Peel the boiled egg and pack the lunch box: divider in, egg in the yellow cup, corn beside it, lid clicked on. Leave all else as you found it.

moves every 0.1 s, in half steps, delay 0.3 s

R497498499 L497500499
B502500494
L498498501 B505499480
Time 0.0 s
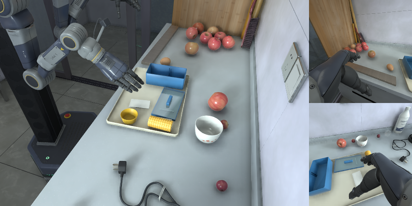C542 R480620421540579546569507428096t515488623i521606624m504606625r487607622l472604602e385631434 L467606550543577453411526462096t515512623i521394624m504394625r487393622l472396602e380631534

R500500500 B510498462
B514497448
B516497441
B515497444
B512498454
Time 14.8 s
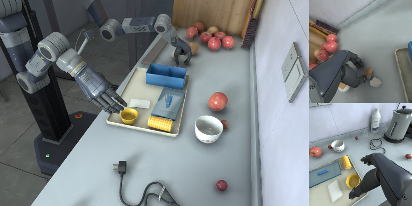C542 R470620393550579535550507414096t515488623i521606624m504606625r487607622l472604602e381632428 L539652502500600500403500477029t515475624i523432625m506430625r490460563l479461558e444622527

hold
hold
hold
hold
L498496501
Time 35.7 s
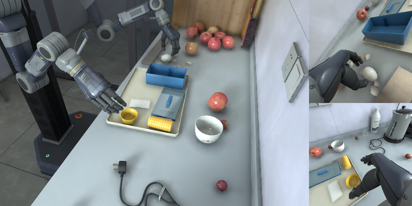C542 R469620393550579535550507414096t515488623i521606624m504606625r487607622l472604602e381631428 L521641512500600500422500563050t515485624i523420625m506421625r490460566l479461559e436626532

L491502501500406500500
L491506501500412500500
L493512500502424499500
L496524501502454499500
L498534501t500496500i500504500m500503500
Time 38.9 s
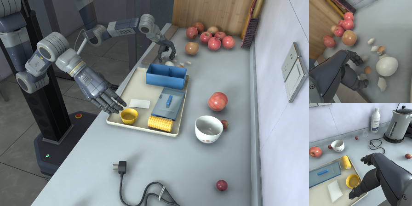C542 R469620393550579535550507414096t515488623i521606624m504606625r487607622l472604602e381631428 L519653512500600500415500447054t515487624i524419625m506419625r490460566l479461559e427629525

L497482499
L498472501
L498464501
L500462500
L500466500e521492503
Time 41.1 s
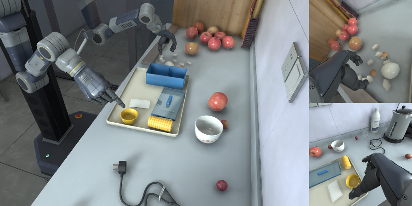C542 R469620393550579535550507414072t515488623i515606624m506543575r490540567l479539561e381631428 L519641512500600500415500447054t515487624i524419625m506419625r490460566l479461559e432627524

R525424555495532511500t500510500i500489500 L478456493484534462500
R535444573491544516500t500511500i500489500 L477452491484536458500
R536474577491548516500t500511500i500488500 L478454493484534458500
R533504570492542513500t500509500i500495500e558478536 L481462493485530464500
R529524557493536512500t500502500i500496500e533486567 L484466494487526470500
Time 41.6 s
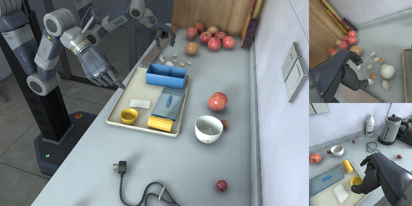C542 R473606400551582526536507407043t515506625i515585625m506543575r490540566l478539560e398629422 L516632510520597490409515462054t515487624i524419625m506419625r490460566l479461559e421630528

R524550549495530511500t500506499i500491499m500500499r500500499l501500499e500498578 L484466491486528468500
R518582541496524508500t500502500i500498500r499500500l501500500e468510553 L482462491485530464500
R511604527496516505500t500508499i500492499r500500499 L481464493486526466500
R505610514499508503500t499500500i500503500r500500501 L487472495489520473500
R503610508501506502500t500499500 L495484496493512486500
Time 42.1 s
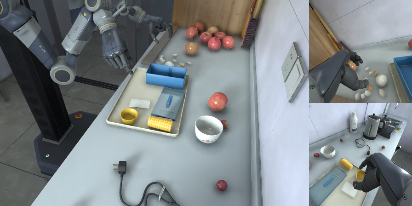C542 R482608416545589501499502400025t515518625i515573625m506543574r490540566l479539559e411624435 L513621507544584468410542485054t515487624i524419625m506419625r490460566l479461559e402631530

R503604508500504500500m500500501 L498494497
R502586506500502500500 L499498498499502498500
R499560506500502500500 L497500499
R499532503
R498512501
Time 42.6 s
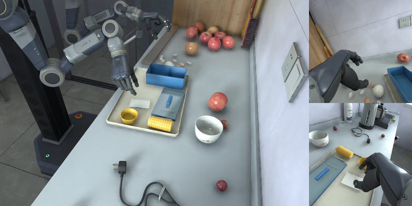C542 R484637421542590495489500401023t515520624i515573625m506543574r490540566l479539560e398629435 L511614505554571454419558494054t515487624i524419625m506419625r490460566l479461559e394631529

hold
hold
hold
hold
hold
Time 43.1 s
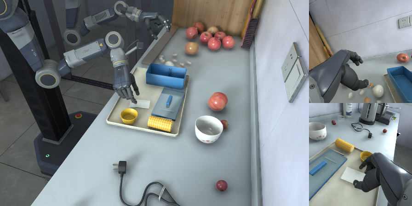C542 R484646421542590495488500401024t515520624i515574625m506543575r490540567l479539560e395629434 L511614505554571454419558494054t515487624i524419625m506419625r490460566l479461559e394631529

R497496499
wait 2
R498502501
R498514501
R497526499
R497528499
R499524498
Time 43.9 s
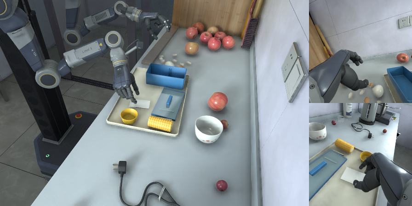C542 R484646421542591495488500401024t515520624i515574625m506543575r490540567l479539560e395629434 L511614505554571454419558494054t515487624i524419625m506419625r490460566l479461559e394631529

R497514499
hold
R498500501
Rt499505500i499497500
Rt499506500i499496500
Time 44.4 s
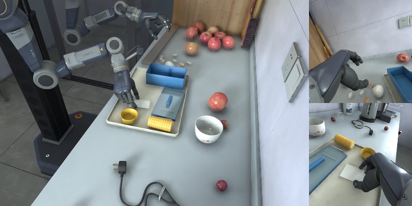C542 R484652421542590495488500401024t515520624i515574625m506543575r490540567l479539560e393630434 L511614505554571454419558494054t515487624i524419625m506419625r490460566l479461559e394631529

Ri500496500
Rt500505500i500495500
Rt499505500i500495500
Rt499502499i500498499r500500499
Rt500508498i501492498m500500498r500500498l500500499
Rt501513497i502487497m500500497r500500497l500500497
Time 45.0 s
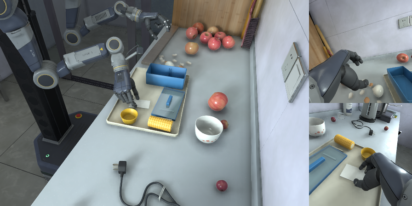C542 R484652422542590495488500401018t515524625i515571626m507543575r490540567l479539560e393630434 L511614505554570454419558494054t515487624i524419625m506419625r490460566l479461559e394631529

Rt501515497i502485497m500500497r500500497
Rt501515496m500500497r500500497l501500497
Rm500500497r500500497
Rm500500497r500500497l501501498
Rm500500497r500500497l500500498
Lt500495500i500504500m500504500
R499498498m500500497r500501497l500500498 Lt500487500i500512500m500512500
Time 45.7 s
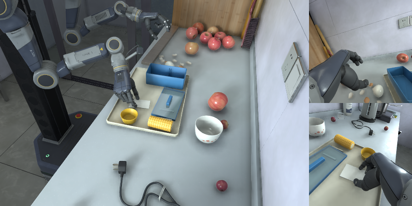C542 R484652422542590495488500401018t516524625i515571625m507543570r490540562l479539556e393630434 L511614505554570454419558494054t515487624i524419625m506419625r490460566l479461559e394631529

R499494498 Li500512500m500512500
R499490498t500513497i501487497m500500497l500501498 Lt500490500i500510500m500511500
R498486501t500508498i501492498m500501498r499501499 Lt501493499i500503499m500503499
R498472501497498499500t500507499i501493499r499502499l500501500 Lt500499500i500503500m500502500
R499458506492496496500m500501500r500502500l500501500 L497498499t500497499i500503499m500503499
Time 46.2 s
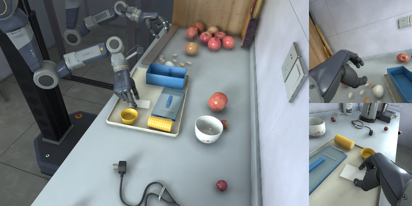C542 R484651421542591495488500401018t516524624i515571626m507543565r490541557l479540552e393630434 L511614505554571454419558494031t515476624i524431625m506430625r490460566l479461559e394631529

R498460516481486486500m500500501l500501501 Lt501486496i499508498m500508497r500499498l500500498
R500466524470474477500r500500501 Lt500498500i500501500m500501500r500500501l501500500
R500468532463470474500 Lt501491498i499504500m500503500r500500499l501500499
R501470533462468473500 Lt499503501i500498501m500498501r500500501l500500501
R500472532459468472500 Lt499507502i501497501m500497501
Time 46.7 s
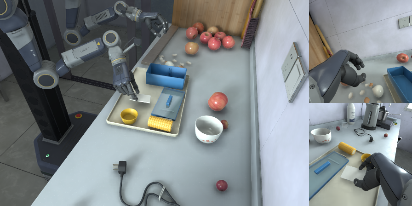C542 R484643424549587489495490401019t515524625i515571626m507544564r490543557l478541552e393630434 L511614505554571454419558494011t516465622i523438624m506438623r490459565l478461558e394631529

R500472532459468472500t500509498i500491498r500500499 L498498497501500502500i501496501
R501470530461468471500t501511498i501489498m500501499l500500499 L495492482504504507500
R502470528461468471500t500512497i501488497r500501499 L490486461507508514500
R501472526461466471500t500511498i501490498r500501499 L486478437512512525500
R501472526461466471500t501512497i502488497m500500499 L483470417518514534500
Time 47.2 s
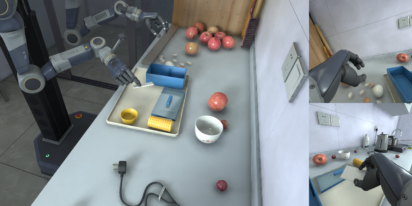C542 R486634432573565479517453413019t515524625i515571626m507544564r490542557l478541552e379632428 L510614505553571454418557495021t515471624i524435625m506435625r490460566l478461559e394631529

R501472526461468471500t501514497i502487497 L479466405521516539500
R502470525461468471500t501515496i502485496 L479466401523518540500
R504470527461468471500 L478466399523518540500
R502470525461468471500l500501499 L478466399523518540500
R502472525462470473500 L478468404521518539500
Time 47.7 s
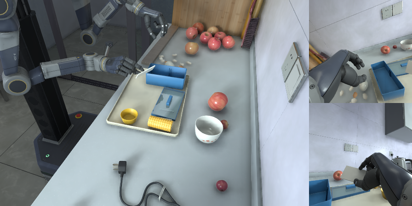C542 R487625440592536487523421443019t515524625i516571626m507545563r490543557l478541552e367631423 L506608484525589461406532513022t515472625i524435625m506434625r490460566l478461559e417631529

R501472523464472476500 L478470411519516535500
R502478521472476480500t501513497i501488497r500500499l501500500 L481476433515512529500
R500486514481484486500t501512497i501489497 L488484457510508518500
R498490508490492492500t501510498i501491498 L494492480504506509500
Rt501507499i501494499
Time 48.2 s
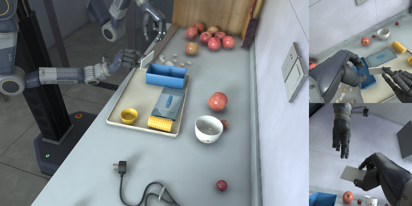C542 R489617447599512505512403479019t515524625i515571626m507545563r490543556l478542551e364630422 L499600459487597478405494530022t515472625i524435625m506434625r490460566l478461559e451615513

Rm500500501r500500501l500499501
Ri500494499m500499502
R498498501r500499502
hold
hold
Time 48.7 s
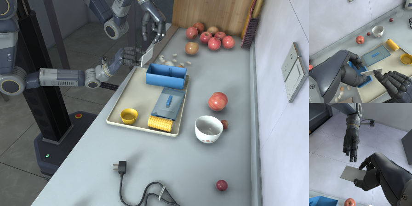C542 R489616448599508510509401486019t515524625i516571625m507545563r490543556l478542551e364630422 L498599456480596482407486533022t515472625i524435625m506434625r490460566l478461559e455609508

L499500503
hold
hold
hold
L499512496498510501500
L500526493497522502500
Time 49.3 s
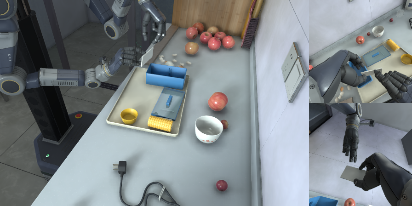C542 R489616448599508510509401486019t515524625i515571625m507544565r490542558l478541552e364630422 L498599456480596482406487533022t515472625i524435625m506434625r490460566l478461559e455609508

L497538492497524502500
L494544492497522502500
L492542491497514502500
L491530494
L493516497500500500500
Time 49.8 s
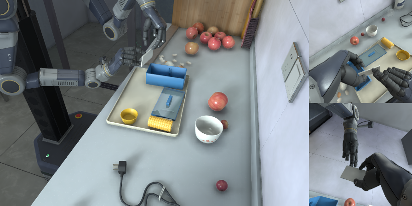C542 R489616448599508510509401486019t515524625i515571625m507544565r490542558l478541552e364630422 L498605454476595483412486546022t515472625i524435625m506434625r490460566l478461559e453612510

hold
hold
Lt500494500i500504500m500504500
Li500505500
Lt500494500i500505500m500504500
Lt500495500i500505500m500504500
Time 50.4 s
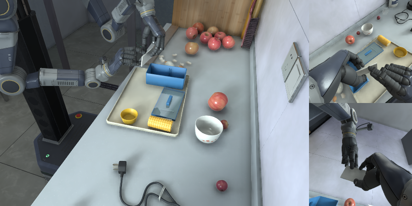C542 R489616448599507510509401486019t515524625i515571625m507544565r490542558l478541552e364630422 L497611453474595483414485550022t515472625i524435625m506434625r490460566l478461559e450615512

Lt500495500i500505500m500504500
Lt500495500i500505500m500504500
Lt500495500i500506500m500505500
Lt500495500i500501500m500505500
Lt500500499m500505500
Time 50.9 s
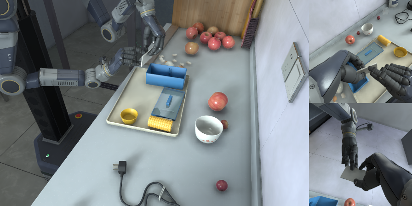C542 R489616448599507510509401486019t515524625i515571625m507544565r490542558l478541552e364630422 L497611453474595483414485550007t515463625i524443626m506441625r490460566l478461559e450615512

Lt500496499i499504499m500500499
Lt501491497i499507498m500501498r500500499l501500499
Lt501486496i498508498m500503498r500500497l501500497
Lt501486495i498509497m500505498
Lr500500497l501500497
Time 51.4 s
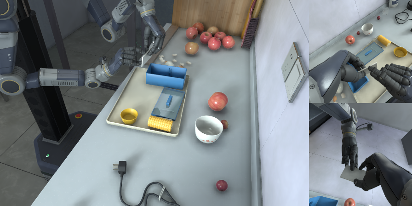C542 R489616448599508510509401486019t515524625i515571625m507544565r490542558l478541552e364630422 L497611453474595483414485550002t515462625i524445626m506446625r490460566l478461559e450615512

Lr500500497
Lr500500497l500500498
hold
Lr500500497l500500498
hold
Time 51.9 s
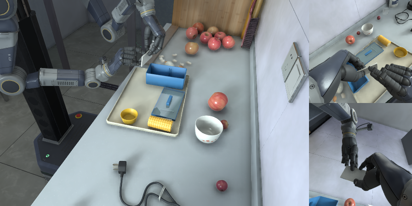C542 R489616448599507510509401486019t515524625i515571625m507544565r490542558l478541552e364630422 L497611453474595483414485549000t515459625i525445626m506445625r490460562l479461555e450615512

Lr500499498l500499498
L496498501
hold
Lr499499499l500499499
Rt500509498i501492498l501500501
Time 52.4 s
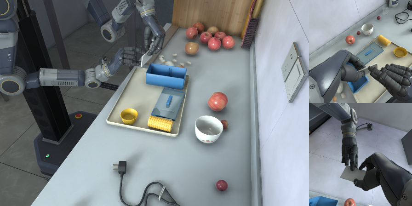C542 R489616448599507510509401486019t515524625i515571625m507544565r490542558l478541552e364630422 L497611453474595483414485549000t515459625i525445626m506445625r491459558l479460552e450615512

Rt500510498i501491498m500501499r499501499l501500500
Rt500509498i501492498m500501500 Lr500499499l500499499
Rt500503499i501497500m500499504r500500502l501499502
Rt500497499i500503500m500498508r500498507l501498506
Rt500494500i500505500m500499508r500499504l500499504
Rt500493500i500506500m500500506r500500502
Ri500505500r500500502l500500502
Rt500498500
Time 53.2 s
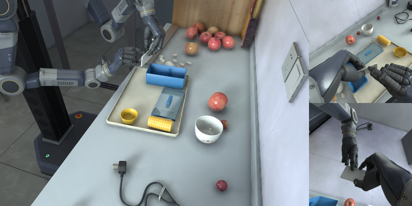C542 R489616448599507510509401486019t515523624i515571625m507543569r490542560l479540555e364630422 L496611453474595483414485549000t515460625i525445626m506445625r490458556l478458551e450615512

Ri499500500r500500502
R486498505t500501500i500499500r500499501l500500502e494498487
R464494507r500499501e479492473
R451492509r500499501e471488464
R449494510e473488463
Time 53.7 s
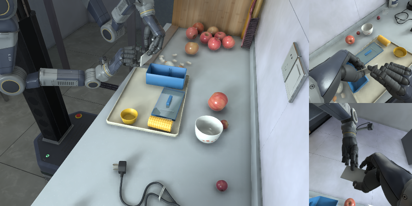C542 R489616448599508510509401486028t515517624i515577625m507543575r490541564l479539558e364630422 L496611453474595483414485550000t515460625i525446626m507445625r490458556l478458551e450615512

R461494500502500503500e478488467
R482494476505502511500e480488470 Lt503487496m499506497r500499500
R497496446509504520500e476484468 L507504507499500498500
R503496418514506532500e465480470 L522514514496500498500
R503494401517508539500 L541526525492500496500
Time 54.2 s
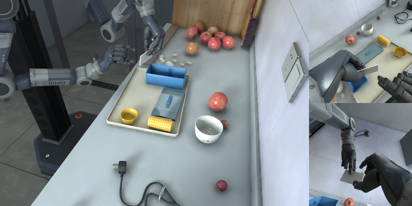C542 R479614450599509510510402485027t515518624i515576625m507543575r490540566l478539560e357627414 L496611453474595483414485550000t514460625i525446626m507445625r490458556l478458551e450615512

R502494392518508541500 L560538534490500492500
R500494411516506535500 L558536536490498492500
R500494447510504522500 L538524525492498496500
R500500468506504515500e497508546 L522514514
R499504474503504512500e504508548 L517510510498500497500
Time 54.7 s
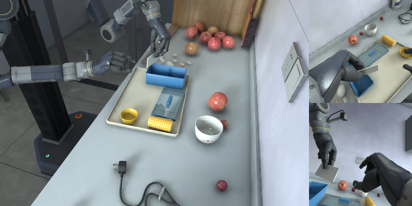C542 R479615427593537507537412471027t515518624i515576625m507543575r490540566l478539560e347622410 L505616457477595479414491550000t515460625i525446626m506445625r490457556l478458550e448617516

R498496475504502507500e505506533 L517510510498500497500
R496490473504502507500e503500483 L515510512496500498500
R499496474504502509500e505494443 L515510512496500498500
R502502474503500512500e508490429 L515510512496500498500
R500500468506502513500e510486426 L517510510
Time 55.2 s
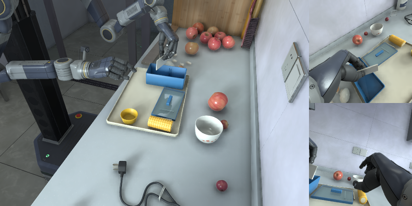C542 R479615416587549508549420464027t515518624i515576625m507543575r490540566l478539560e346624422 L513621462480595475414495550000t515460625i525446626m506445625r490457556l478458550e447618518

R500498454508504519500e514476411 L518510512498498497500
R503496440511504524500e521462392 L521510513495498496500
R503494440511504524500 L517510510
R501494448509504520500
R501496463507504514500 L499500503
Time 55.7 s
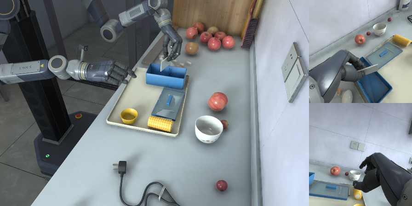C542 R479615407580559509557429460027t515518624i515576625m507543575r490540566l478539560e347620402 L518624465482594472413498550000t515460625i525446626m506445625r490457556l478458550e447619520

R500496483
hold
hold
hold
hold
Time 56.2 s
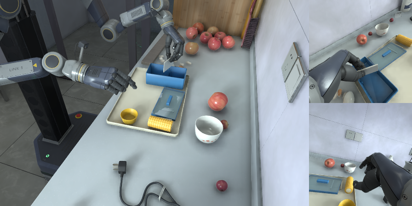C542 R480614395570571512567442453027t515518624i515576625m507543575r490540566l478539560e352609382 L521626466483594470413500550000t515460625i525446626m506445625r490457556l478458550e447619520

hold
R498502504
hold
hold
hold
L501506502499492498500
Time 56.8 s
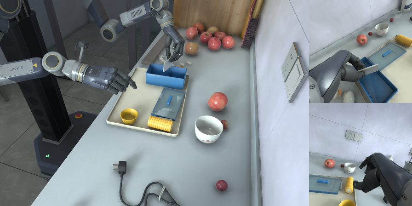C542 R480614395570570512566442453027t515518624i515576625m507543575r490540566l478539560e352610383 L521626466483594470413500550000t515460625i525446626m506445625r490457556l478458550e447619520

L501516502499486498500
L498518501499486498500
L497516502500486500500
R498498501 L495510503500484500500
L495504503500480500500
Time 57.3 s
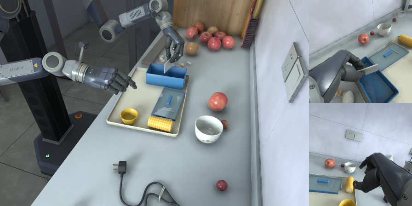C542 R480614395570570512566442453027t515518624i515576625m507543575r490540566l478539560e352610383 L521628466485594469411501545000t515460625i525446626m506445625r490457556l478458550e445620520

L495500503500476500500
L494500502500476500500
L494500502499478498500
L495500503499480498500
L497500502500488500500
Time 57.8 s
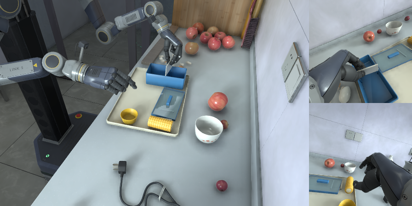C542 R480614395570570512566442453027t515518624i515576625m507543575r490540566l478539560e352610383 L521630466490594467404501529000t515460625i525446626m506445625r490457556l478458550e440623520

hold
hold
hold
L498506501t503483493i497509496m500508496
L498512501503500501500t503482493i497510496
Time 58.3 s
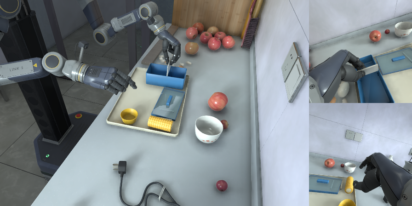C542 R480614395570570512566442453027t515518624i515576625m507543575r490540566l478539560e352610383 L520630466496594465401501515000t515460625i525446626m506445625r490457556l478458550e438624520

L498518501
L498522501t503482493
L498528501
L498534501
L497538502
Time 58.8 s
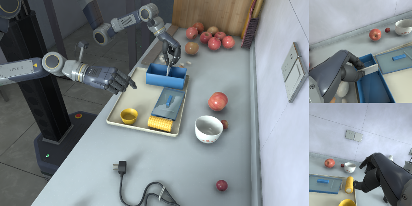C542 R480614395570570512566442453027t515518624i515576625m507543575r490540566l478539560e352610383 L520633466495594466401501515000t515459625i524446626m507445625r490457556l478458550e437624520

L497538502
L498532501506500498500
L498526501511500498500
L498520501511500498500
L497518502511498498500
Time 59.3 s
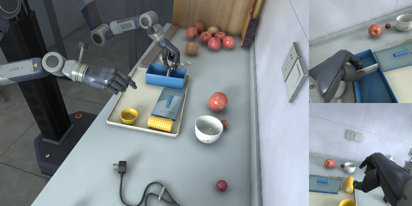C542 R480614395570570512566442453027t515518624i515576625m507543575r490540566l478539560e352610383 L520641466496594467401501515000t515459625i524446626m507445625r490457556l478458550e434626521

L497512502
L497508502503500501500
hold
hold
Rt500499500i500501500
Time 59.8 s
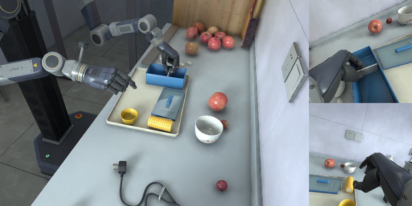C542 R480614395570570512566442453027t515518624i515576625m507543575r490540566l478539560e352610383 L520644466498596474401502515000t515459625i524446626m507445625r490457556l478458550e433626520

Rt499493501i501509501m499501511
Rt499482501i504518501m498511531
Rt500475499i505525499m499539546
Rt500478498i506517499m501559536 Lm499509495
Ri505510498m502543516
Rt500495499m501524501
Rm500510499
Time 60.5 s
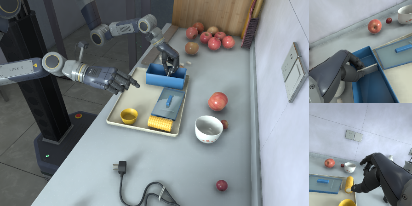C542 R480614395570570512566442453060t515501625i519596626m505556609r490540566l478539560e352610383 L520644466498596474401502515000t515459625i524446626m507445625r490457556l478458550e433626520

hold
hold
Rt500508501i500492500m500489500 L498502504t502491497i499505498m499505498
R497498499t500511501i500489500m500487500 L498498504t500499500i500501500m500501500
R490498485t500514501i500489500m500488500 Lt500501500i500499500m500499500
